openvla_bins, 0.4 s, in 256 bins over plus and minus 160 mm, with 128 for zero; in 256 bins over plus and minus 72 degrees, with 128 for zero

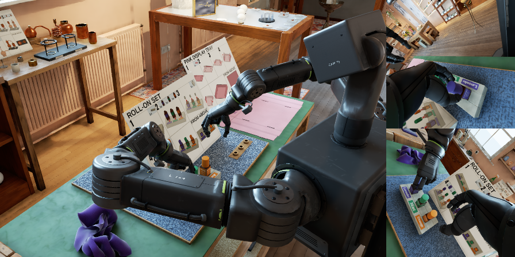R 77 17 1137, 0 85 52, -99 -7 12, 41, tips 12 12 105, 20 66 106, 6 67 106, -8 34 55, -18 33 50. L -36 161 1087, -2 86 51, -92 19 -34, 31, tips 13 -17 104, 20 -61 105, 5 -60 105, -8 -34 49, -18 -33 44. Base. Camera 1678, 0 -85 -52

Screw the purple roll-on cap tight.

128 128 128 128 128 128 132 128 128 128 128 128 128 128 128 128 128 128 128 128 128 128 127 128 128 129 73 95 120 127 127 128 128 128 128 128 128 128 127 129 131 128 128 130 128 128 128
